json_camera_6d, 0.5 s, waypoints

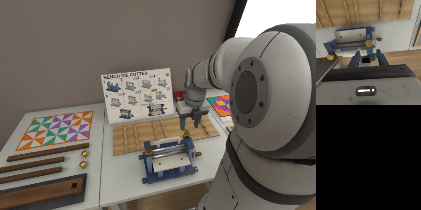R 128 85 628, 0 77 64, 98 -14 16, 49. Base. Camera 1500, 0 -77 -63
{"arm": {"position": [0.128, 0.085, 0.628], "rotation": [-0.212, -0.622, 0.754, 0.977, -0.137, 0.162], "gripper": 0.049}, "base": [0.000, 0.000, 0.000]}

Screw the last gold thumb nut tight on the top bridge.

{"arm": {"position": [0.127, 0.077, 0.574], "rotation": [-0.212, -0.620, 0.756, 0.977, -0.137, 0.162], "gripper": 0.090}, "base": [0.000, 0.000, 0.000]}
